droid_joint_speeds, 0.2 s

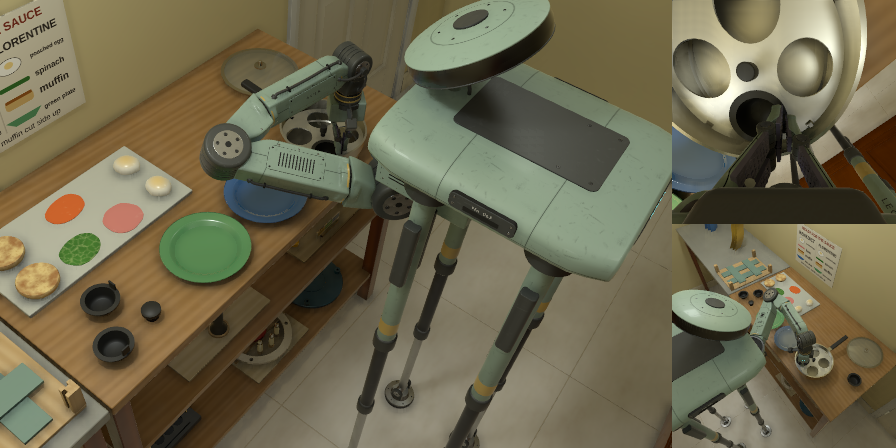R joints -43 100 64 143 -116 -97 -58, 449 -137 66, 0 0 -100, -72 -69 0, 3. Torso joints 618. Base. Camera -202 970 1226, 33 -57 -75, -81 -58 9

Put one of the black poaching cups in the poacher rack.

[0.00, -0.01, 0.04, 0.00, 0.04, 0.01, 0.02, 1.00, 0.000, 0.000, 0.000, 0.00]
